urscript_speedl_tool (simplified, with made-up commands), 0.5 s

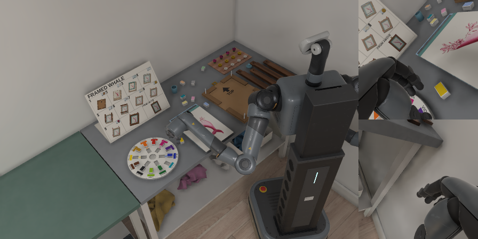R 626 1523 1422, -1 100 1, 28 -1 96, 96, tips 17 -13 122, 29 106 123, 6 107 125, -18 107 121. L -151 1383 1191, 0 100 -1, 35 -1 -94, 41, tips 17 -18 123, 26 -76 125, 6 -76 125, -13 -40 67. Base. Camera 2252, -7 72 69, 100 10 0

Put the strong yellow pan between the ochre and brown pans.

right: speedl(in_tool([0.000, 0.000, 0.000, 0.00, 0.00, 0.00]), a=5)
right: rq_move(0)
right: set_thumb([0.000, 0.000, 0.000])
right: set_index([0.000, 0.000, 0.000])
right: set_middle([0.000, 0.000, 0.000])
right: set_ring([0.000, 0.000, 0.000])
left: speedl(in_tool([0.063, -0.036, 0.035, -0.01, 0.01, -0.10]), a=5)
left: rq_move(146)
left: set_thumb([0.000, 0.000, 0.000])
left: set_index([0.000, 0.000, 0.000])
left: set_middle([0.000, 0.000, 0.000])
left: set_ring([0.000, 0.000, 0.000])
set_base([0.000, 0.000, 0.000])
